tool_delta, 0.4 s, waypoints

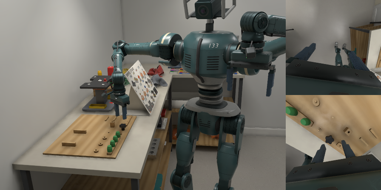R -144 583 1392, 0 100 1, -67 -1 74, 52. L 325 282 846, 0 100 0, -81 0 58, 110. Base. Camera 673, -1 32 95, 100 4 0

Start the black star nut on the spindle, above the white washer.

R505487521500500497500 L500500500 B500500500
